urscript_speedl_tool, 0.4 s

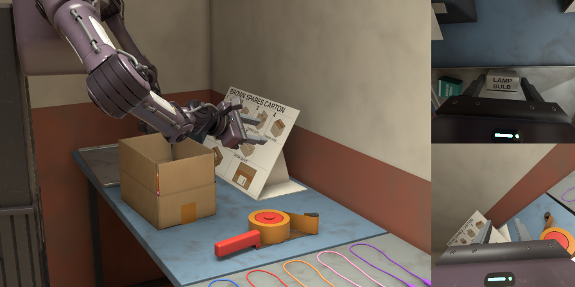R 106 412 1432, 78 33 54, 24 63 -73, 50. L -243 660 2048, 1 100 0, 31 0 -95, 80. Base. Camera 1511, 0 30 96, 100 1 0

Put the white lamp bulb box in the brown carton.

speedl(in_tool([0.000, 0.000, 0.000, 0.00, 0.00, 0.00]), a=5) # right
rq_move(139) # right
speedl(in_tool([0.001, 0.000, 0.001, 0.00, 0.00, 0.00]), a=5) # left
rq_move(128) # left
set_base([0.000, 0.000, 0.000])
